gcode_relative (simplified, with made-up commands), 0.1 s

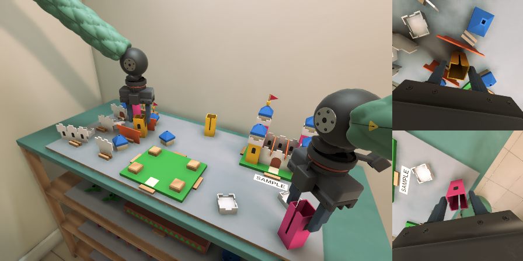R 601 -480 108, 0 0 -100, -76 -65 0, 53. L 772 85 83, 0 0 -100, 42 -91 0, 53. Base. Camera 258 -397 441, 78 37 -51, 46 -89 5

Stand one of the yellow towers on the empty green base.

T1 G91 G1 X-0.3 Y-0.4 Z-0.3
